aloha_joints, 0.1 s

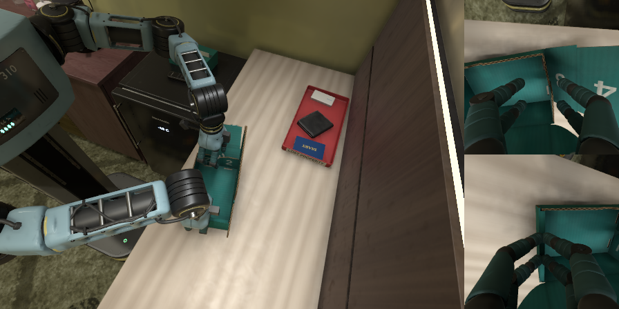R joints 87 4 -88 45 93 -86 -63, 591 -24 944, -3 12 -99, -24 96 12, 0, tips 19 -4 131, 19 8 131, -19 6 131, -19 -6 130. L joints 82 34 -80 82 -98 93 140, 547 161 950, 3 -1 -100, -5 100 -1, 46, tips 19 31 131, 19 -31 131, -19 -31 131, -19 31 131. Torso joints 694. Base. Camera 711 -170 1534, -17 51 -84, 93 37 4
[1.430, 0.593, -1.400, 1.432, -1.717, 1.618, 2.446, 0.41, 0.019, 0.031, 0.131, 0.019, -0.031, 0.131, -0.019, -0.031, 0.131, -0.019, 0.031, 0.131, 1.525, 0.068, -1.541, 0.777, 1.624, -1.499, -1.107, 0.00, 0.019, -0.004, 0.131, 0.019, 0.008, 0.131, -0.019, 0.006, 0.131, -0.019, -0.006, 0.130, 0.694, 0.000, 0.000, 0.000]

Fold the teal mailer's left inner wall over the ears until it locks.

[1.429, 0.594, -1.401, 1.434, -1.717, 1.618, 2.447, 0.41, 0.019, 0.031, 0.131, 0.019, -0.031, 0.131, -0.019, -0.031, 0.131, -0.019, 0.031, 0.131, 1.520, 0.066, -1.544, 0.775, 1.621, -1.492, -1.106, 0.00, 0.019, 0.002, 0.129, 0.019, -0.002, 0.127, -0.019, -0.002, 0.127, -0.019, 0.001, 0.127, 0.693, 0.000, 0.000, 0.000]
